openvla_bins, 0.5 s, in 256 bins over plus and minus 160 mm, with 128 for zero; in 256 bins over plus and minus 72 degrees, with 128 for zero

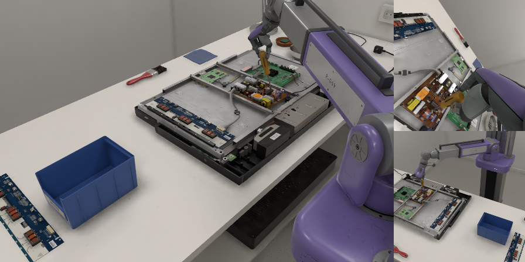R 241 -279 1305, 32 75 58, -70 -23 68, 2, tips 16 30 122, 16 63 122, 7 32 70, -8 29 64, -17 30 57. Camera 1596, -2 -80 -59

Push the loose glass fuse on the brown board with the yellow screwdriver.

130 127 129 128 128 128 0 128 128 128 128 128 128 128 128 128 128 128 128 128 128 128
